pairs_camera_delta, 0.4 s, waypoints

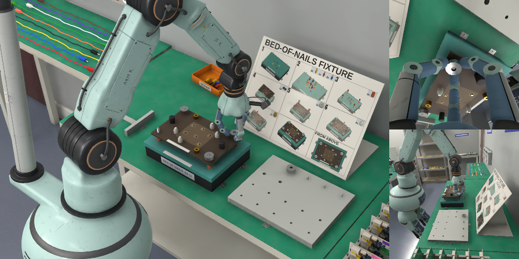R 119 9 1811, 5 77 64, -67 50 -54, 22, tips 0 -20 146, 16 10 146, -16 9 147. Base. Camera 2081, -5 -77 -64

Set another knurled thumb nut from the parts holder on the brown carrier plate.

position x=+0 y=-2 z=-1 rotation rx=-1.8 ry=-25.8 rz=-21.5 grip=+7 thumb thumb_x=+0 thumb_y=-3 thumb_z=+0 index index_x=+3 index_y=+2 index_z=+0 middle middle_x=-3 middle_y=+2 middle_z=+0 | base forward=+0 left=+0 turn_left=+0.0
